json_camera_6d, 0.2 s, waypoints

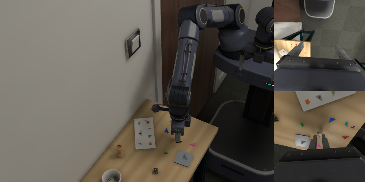R 162 176 1353, 7 70 71, 16 -71 69, 17. L 442 -71 1260, 7 70 71, 84 34 -42, 110. Camera 1133, -7 -70 -71
{"right": {"position": [0.162, 0.176, 1.353], "rotation": [-0.985, -0.068, 0.161, 0.161, -0.708, 0.688], "gripper": 0.017}, "left": {"position": [0.442, -0.071, 1.260], "rotation": [0.532, -0.627, 0.569, 0.844, 0.337, -0.417], "gripper": 0.110}}

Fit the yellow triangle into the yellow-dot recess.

{"right": {"position": [0.164, 0.175, 1.353], "rotation": [-0.989, -0.049, 0.142, 0.134, -0.710, 0.691], "gripper": 0.017}, "left": {"position": [0.442, -0.071, 1.260], "rotation": [0.532, -0.626, 0.570, 0.844, 0.337, -0.417], "gripper": 0.110}}
